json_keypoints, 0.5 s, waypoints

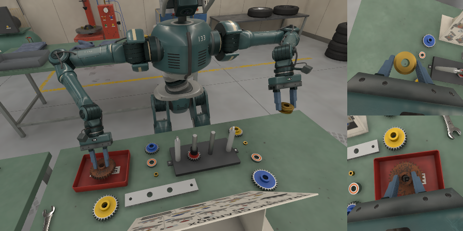R 386 -425 860, 52 0 -85, 1 -100 0, 34. L 395 335 1009, 53 -1 -85, 0 -100 1, 56. Base. Camera 873 -216 1443, -77 14 -62, 21 98 -3
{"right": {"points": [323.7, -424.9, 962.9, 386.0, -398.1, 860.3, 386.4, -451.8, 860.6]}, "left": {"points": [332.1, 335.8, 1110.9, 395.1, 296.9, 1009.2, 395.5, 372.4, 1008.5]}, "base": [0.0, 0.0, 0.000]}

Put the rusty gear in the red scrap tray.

{"right": {"points": [322.2, -424.1, 940.0, 384.7, -414.0, 837.6, 384.9, -434.2, 837.7]}, "left": {"points": [331.4, 336.2, 1111.8, 394.6, 302.0, 1010.2, 394.9, 368.0, 1009.6]}, "base": [-0.1, -0.2, 0.000]}
